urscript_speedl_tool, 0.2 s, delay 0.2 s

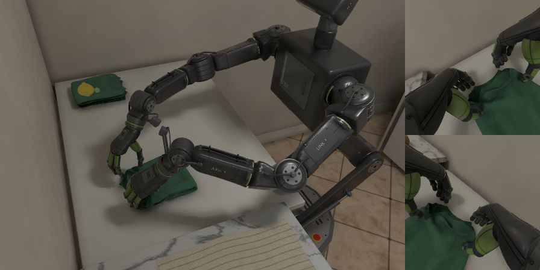R -218 843 794, 15 97 -17, -79 1 -62, 56, tips 15 12 124, 21 82 126, 4 82 125, -12 82 122, -28 84 109. L -159 842 694, -7 97 22, 93 -2 36, 55, tips 15 -12 124, 21 -82 125, 4 -82 125, -12 -83 122, -28 -85 109. Base. Camera 899, 1 66 75, 100 -2 0

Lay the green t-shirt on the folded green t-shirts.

speedl(in_tool([-0.008, -0.004, 0.045, 0.00, 0.00, 0.00]), a=5) # right
rq_move(107) # right
set_thumb([0.000, 0.000, 0.000]) # right
set_index([0.000, 0.000, 0.000]) # right
set_middle([0.000, 0.000, 0.000]) # right
set_ring([0.000, 0.000, 0.000]) # right
set_little([0.000, 0.000, 0.000]) # right
speedl(in_tool([-0.012, 0.002, 0.046, 0.00, 0.00, 0.00]), a=5) # left
rq_move(108) # left
set_thumb([0.000, 0.000, 0.000]) # left
set_index([0.000, 0.000, 0.000]) # left
set_middle([0.000, 0.000, 0.000]) # left
set_ring([0.000, 0.000, 0.000]) # left
set_little([0.000, 0.000, 0.000]) # left
set_base([0.000, 0.000, 0.00])
